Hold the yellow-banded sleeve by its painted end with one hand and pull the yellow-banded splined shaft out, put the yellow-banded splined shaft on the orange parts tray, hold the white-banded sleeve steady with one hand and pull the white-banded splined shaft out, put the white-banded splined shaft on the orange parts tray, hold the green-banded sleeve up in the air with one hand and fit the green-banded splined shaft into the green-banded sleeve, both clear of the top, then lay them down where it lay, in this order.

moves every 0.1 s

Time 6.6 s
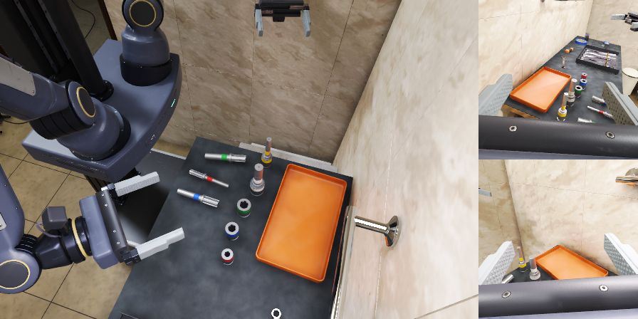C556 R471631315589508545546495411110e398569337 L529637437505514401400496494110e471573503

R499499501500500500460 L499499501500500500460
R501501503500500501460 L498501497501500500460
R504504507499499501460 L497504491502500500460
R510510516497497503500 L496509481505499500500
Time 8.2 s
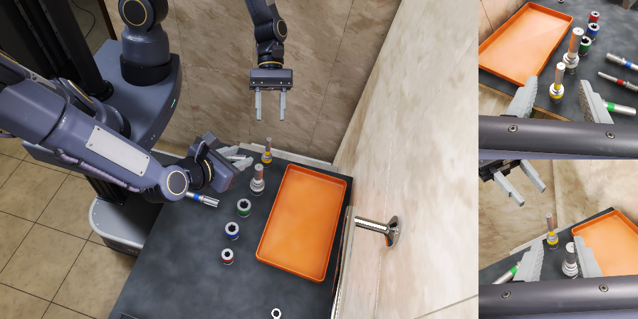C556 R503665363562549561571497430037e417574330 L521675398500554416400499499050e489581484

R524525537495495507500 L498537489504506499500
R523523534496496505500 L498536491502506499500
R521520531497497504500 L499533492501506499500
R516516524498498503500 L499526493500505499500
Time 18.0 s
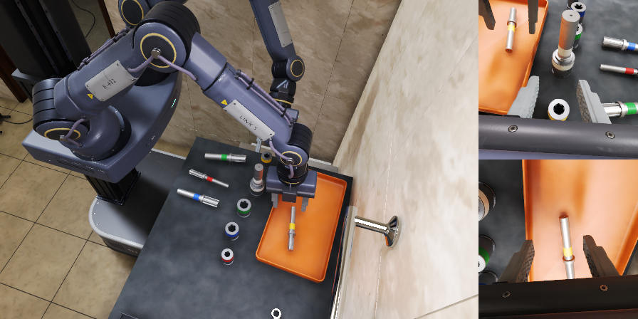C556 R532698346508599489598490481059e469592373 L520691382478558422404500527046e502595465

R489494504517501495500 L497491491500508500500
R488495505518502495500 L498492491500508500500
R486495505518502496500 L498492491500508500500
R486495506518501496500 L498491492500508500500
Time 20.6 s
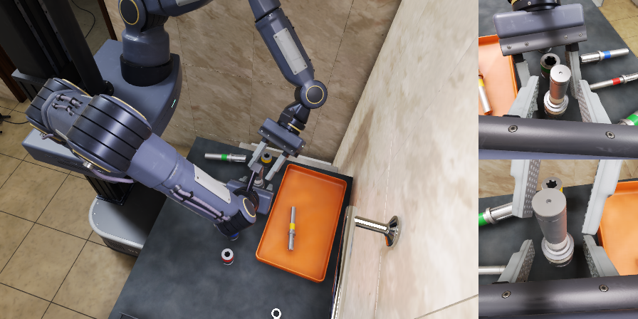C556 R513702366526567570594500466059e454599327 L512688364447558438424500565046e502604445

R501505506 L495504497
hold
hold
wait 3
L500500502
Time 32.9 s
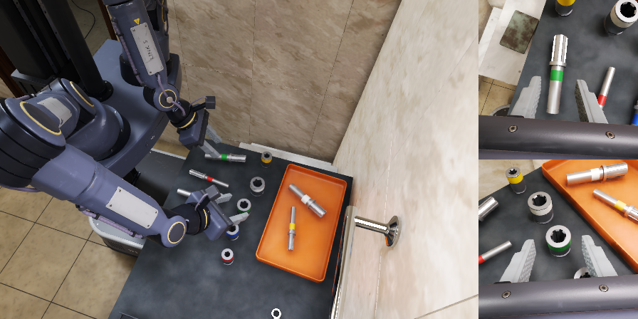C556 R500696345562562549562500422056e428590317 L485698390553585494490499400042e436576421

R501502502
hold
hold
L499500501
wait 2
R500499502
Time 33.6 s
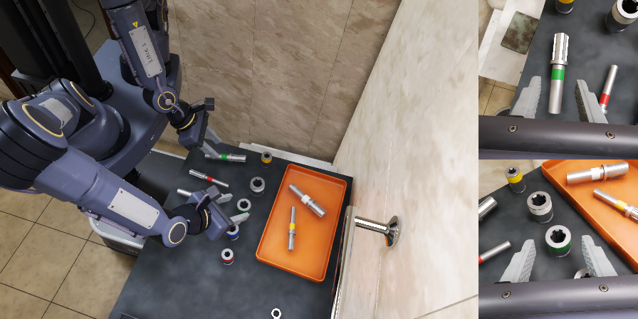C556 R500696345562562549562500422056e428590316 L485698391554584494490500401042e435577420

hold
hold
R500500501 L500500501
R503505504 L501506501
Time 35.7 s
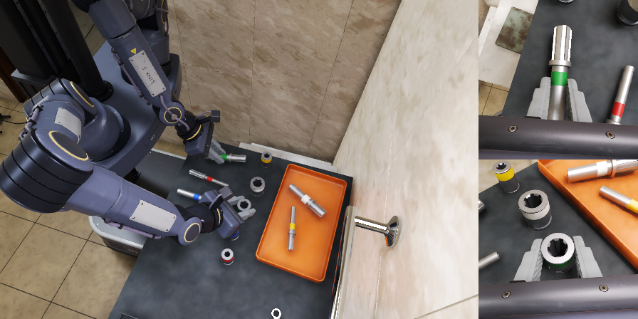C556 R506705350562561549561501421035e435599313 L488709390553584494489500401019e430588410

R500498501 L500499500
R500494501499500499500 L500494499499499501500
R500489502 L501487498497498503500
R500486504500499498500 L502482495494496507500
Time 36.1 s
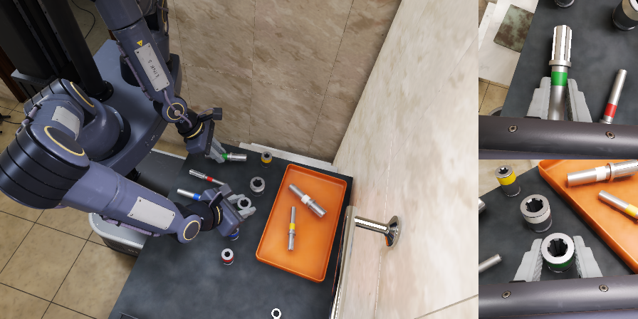C556 R506703350562561548561500421035e434598313 L488707389551586493491498400019e435584413

R501485504500499497500 L503478491492494511500
R501487504500499497500 L504477488491493513500
R501490504499499497500 L505478487490493514500
R501491504499498497500 L504480487490493514500
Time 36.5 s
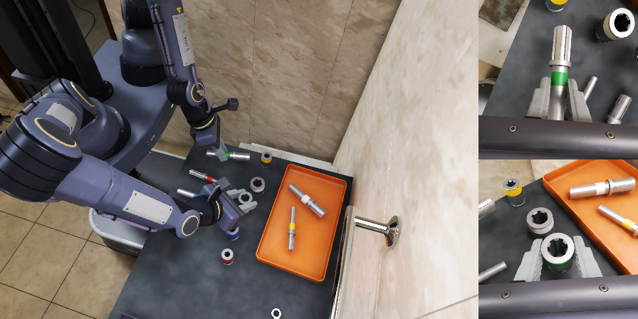C556 R507698352564559549563496422035e432595314 L490697384533593485504482402019e457575429

R501492504500498497500 L504481488490493514500
R502492504500499497500 L504481487490493514500
R502493504500499497500 L504481487491493514500
R501493504500498497500 L504481488491493515500
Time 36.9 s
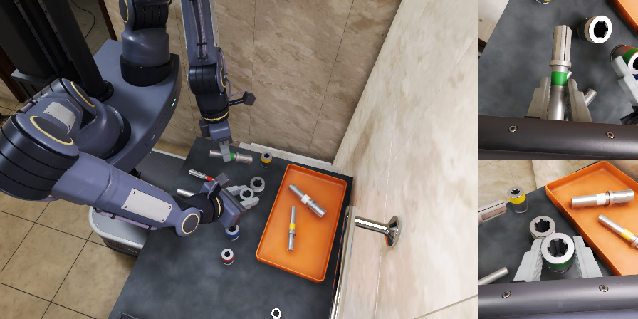C556 R508695353565556551564494424035e431594315 L492690379517595476518473405019e474575444

R501493505500498496500 L504480488491493515500
R501493505500499496500 L504480488491492515500
R501494505500499497500 L504481487492492515500
R501494505500498497500 L504481487492493515500
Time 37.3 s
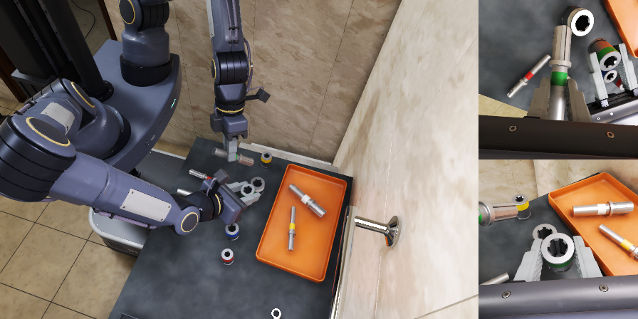C556 R509692355567553552566490425035e430594314 L494681372496593463538467414019e486579456

R501493505500498497500 L504481488492493515500
R501493505501499497500 L504480488492493515500
R501493506501499497500 L504480487492493515500
R501493506501498496500 L505480487493493515500
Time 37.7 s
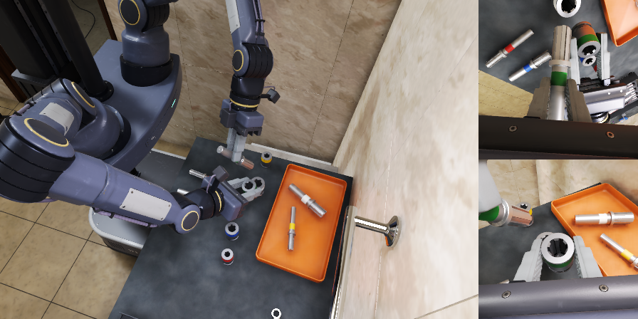C556 R510690357568549554567488427035e430595314 L497672366480585451554468422019e494586463

R501492506500498496500 L505480488493493516500
R501492506500498497500 L505479488493493516500
R501492507501498497500 L505480488493493516500
R501492507501499497500 L506481488494494515500
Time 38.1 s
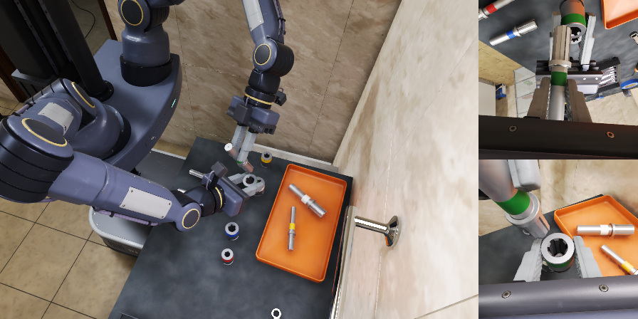C556 R510687359569545557568486428035e429595314 L499664360466573440569476432019e500592466

R501492507501499497500 L506484490495495514500
R500493505501499498500 L504490493496496510500
R500494503501499499500 L503496496498497505500
L500498499499499502500
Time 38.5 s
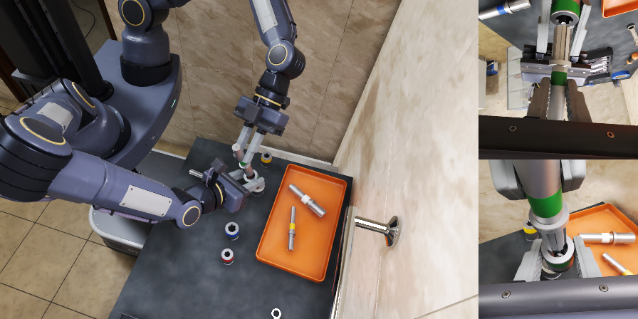C556 R511685361569543558569485429035e429594314 L501661357460565435575483436019e504598467

R499498502
hold
hold
L502502501499499501500
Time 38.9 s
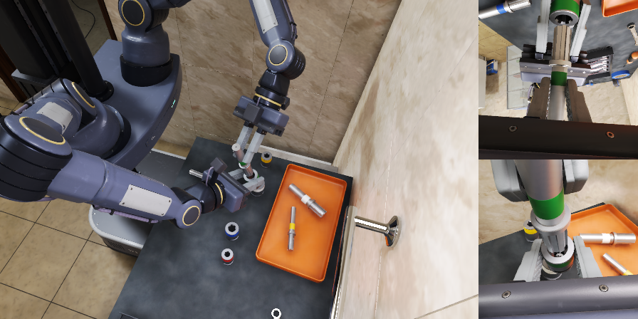C556 R511685361569543558569485429035e429594314 L501661357460565435575483436019e504598467

L503505502498498502500
L503506502
L501505502
L500503502
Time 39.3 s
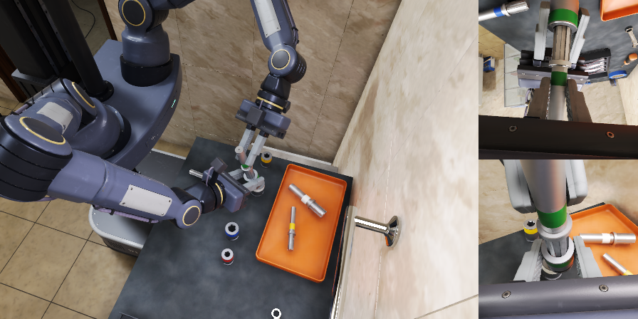C556 R511685361569543558569485429035e429594314 L503664357460563433577483438019e505600468

L500503502499499500500
L500502501499497500500
L501502501499495499500
L500501501498493499500
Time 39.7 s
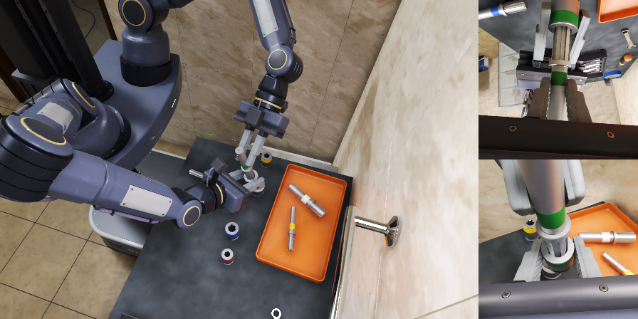C556 R511685361569543558569485429035e429594314 L503664357464562430580482442019e505600469

L500501501498492500500
L500501501498492500500
L500500501498493499500
L501500501
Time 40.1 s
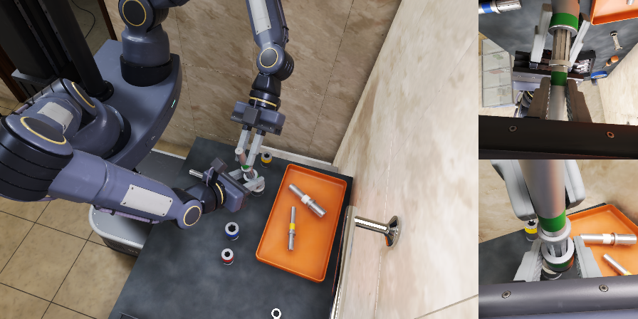C556 R511685361568543559570484430035e429594314 L503665357471561426584480450019e504598471

R500498500 L501501501499499500500
hold
L500501501500500500500
hold
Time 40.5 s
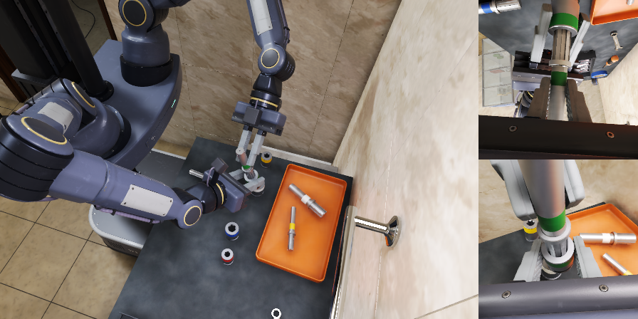C556 R511685361569543559569485430035e429594314 L503665357470561426584481450018e505599471

hold
L501506501
L502511502
L503514502
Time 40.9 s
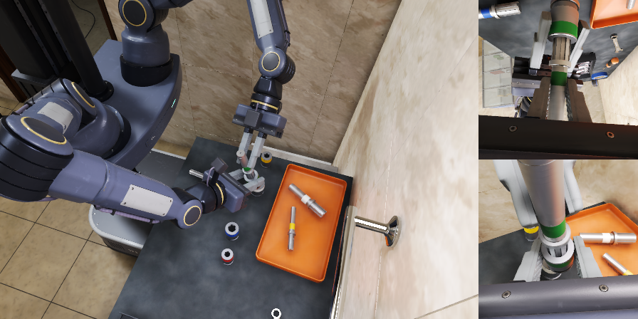C556 R511685361569543558569485430035e429594314 L504668357470560426584480450018e505600471

L503514502
L503515502
L503513502
L503512502
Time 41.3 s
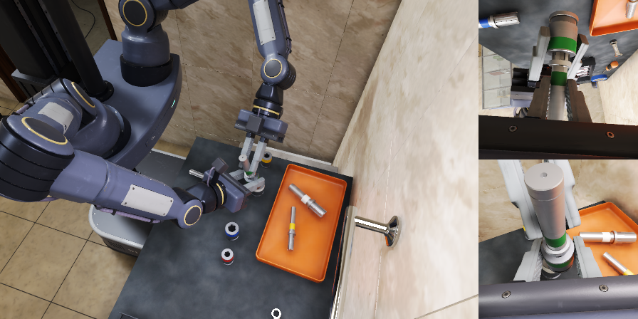C556 R511685361569544558569485430035e429594314 L505672358470560426584480450018e507604471

L502509502
L501506502
hold
L499499501
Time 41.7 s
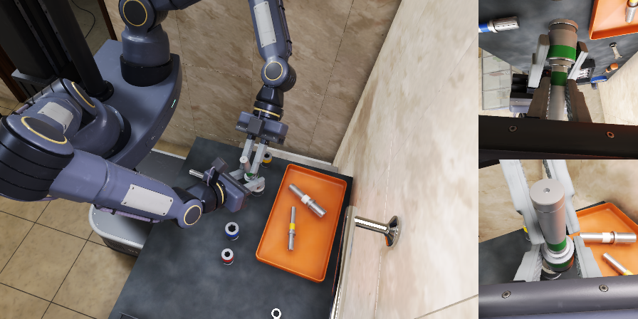C556 R511685361569544558569485430035e429594314 L506674358470561426584480450018e508605471

L498496501
R498497500 L498496501
hold
hold
L499499501499500500531
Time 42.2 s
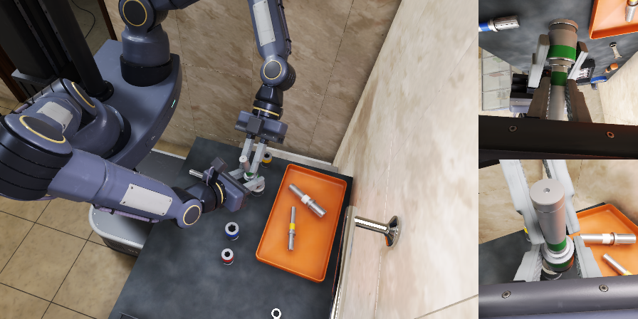C556 R511684361569543559569485430035e429594314 L505673358471561426584480450018e507604470

hold
hold
hold
hold
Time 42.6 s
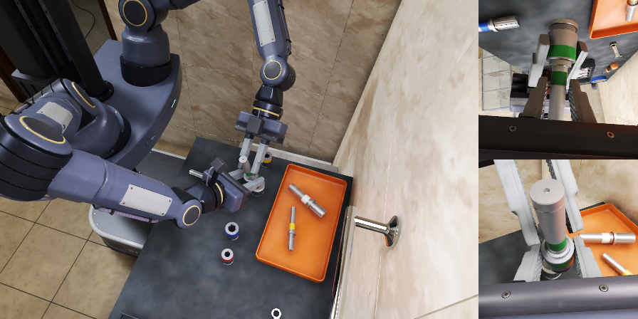C556 R511685361569543558569485429035e429594314 L505673358471561426584480450033e508604471

hold
hold
hold
L500498502
R499499500 L502496507
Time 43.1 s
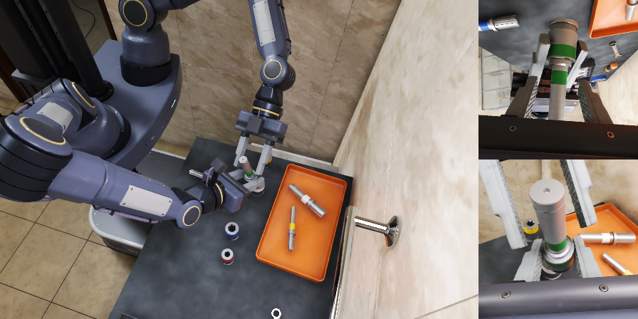C556 R511685361569543558569485429035e429594314 L505673358471560426584480450049e508604471

R498502499 L505492513
R495513492499502504500 L508484519
R492524485498504508500 L510478523
R490529482498506511500 L509478520
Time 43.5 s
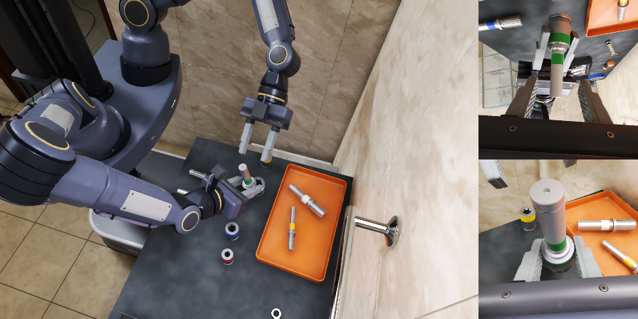C556 R509691357568548556568488428035e430596313 L509667365471560426584480450049e506601478

R490529482499507514500 L506481515
R492523485499506512500 L504486511
R495516491499505508500 L503491508
R497512496500503505500 L502494505
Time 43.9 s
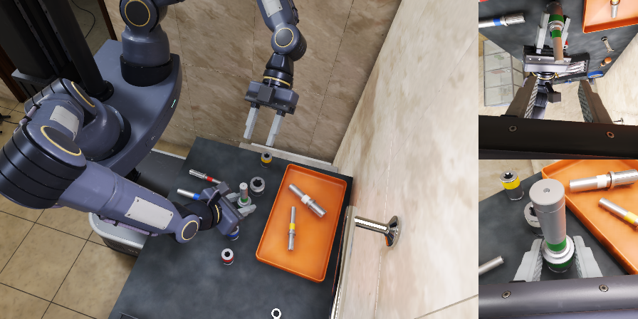C556 R506702351564560549562498422035e433598313 L511661370471560426584480450049e503598483

R499509499 L501497503
R499505500500500501500
R499502500
hold
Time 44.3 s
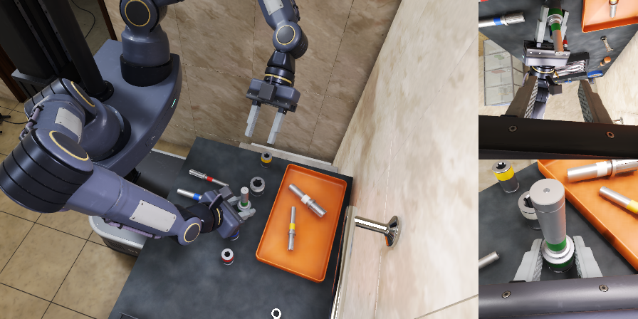C556 R506705350562561549562500421035e434599312 L512660371471560426584480450049e503597483

hold
R499498500
hold
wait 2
R500499502500500500521
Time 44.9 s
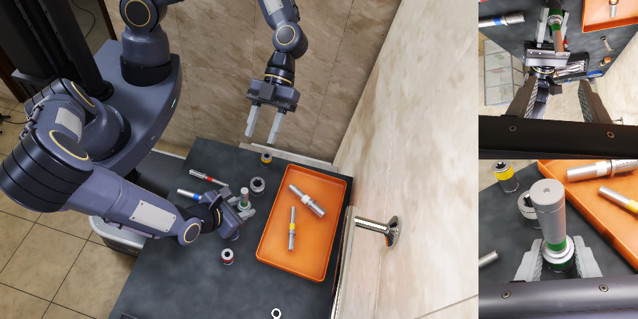C556 R506705350562561548562500421035e434599313 L512660371471560426584480450049e503598483

hold
hold
hold
hold
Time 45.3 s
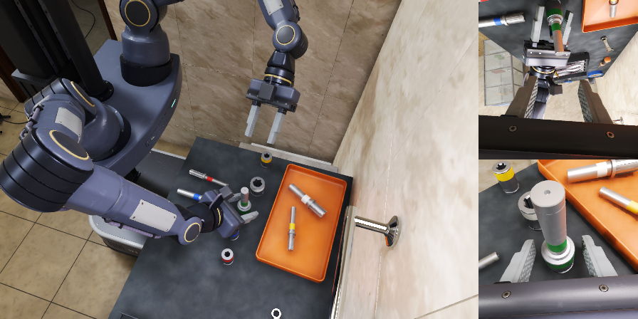C556 R506705350562561549562500421056e434599313 L512660371471560426584480450049e503597483

R499500500
hold
R496495499
R492489496
R486478491
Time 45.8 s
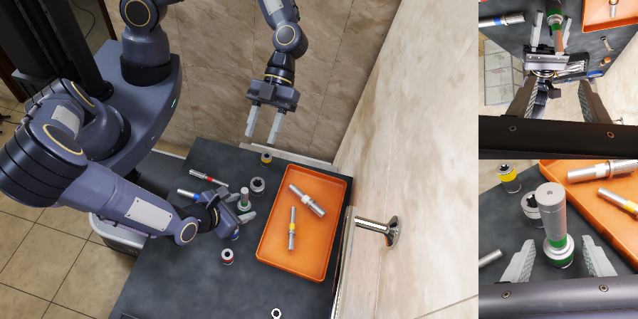C556 R504702349562561549562500421056e433597313 L512660371471560426584480450049e503598483

R480466485
R475459483
R474458483
R475459483
